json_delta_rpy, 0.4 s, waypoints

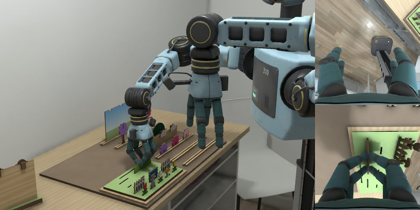R 462 -179 53, -4 5 -100, -79 61 6, 0, tips 18 -5 130, 19 8 130, -19 8 130, -19 -5 130. L 363 306 335, 0 0 -100, 0 -100 0, 112, tips 19 66 131, 19 -66 131, -19 -66 131, -19 66 131. Base. Camera 569 1188 676, -11 -95 -30, -99 12 -1

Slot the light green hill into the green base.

{"right": {"position": {"x": 0.7, "y": -0.5, "z": -0.5}, "grip": 0.04, "thumb": {"thumb_x": 0.0, "thumb_y": -4.7, "thumb_z": 0.4}, "index": {"index_x": 0.0, "index_y": 4.2, "index_z": 0.3}, "middle": {"middle_x": 0.0, "middle_y": 5.2, "middle_z": 0.4}, "ring": {"ring_x": 0.0, "ring_y": -4.7, "ring_z": 0.4}}, "left": {"position": {"x": 0.6, "y": -0.4, "z": 0.0}}, "base": {"forward": 0.0, "left": 0.1, "turn_left": 0.0}}
